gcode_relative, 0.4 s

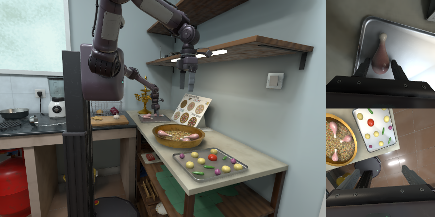R 420 -290 374, 0 0 -100, 0 -100 0, 110. L 432 662 25, 14 4 -99, 26 -97 0, 55. Base. Camera 203 -962 410, 18 97 -19, 98 -17 5

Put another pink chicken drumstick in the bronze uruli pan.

T2 G91 G1 X-0.3 Y-0.1 Z-0.8 A0.0 B0.0 C0.0 S49.5
